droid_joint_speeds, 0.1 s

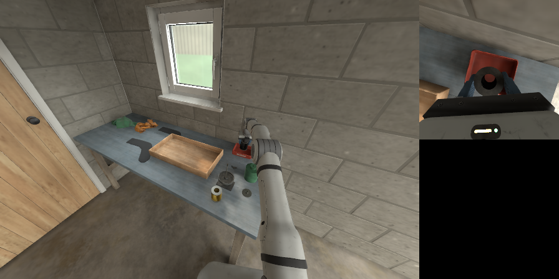R joints -1 65 43 0 51 0, 883 20 102, 36 1 -93, 2 -100 0, 57. Torso joints 459. Base. Camera 11 162 727, 81 11 -58, 14 -99 0

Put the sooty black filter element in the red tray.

[0.00, 0.04, 0.17, 0.00, -0.22, 0.00, 0.57, 0.001, 0.000, 0.000, 0.00]
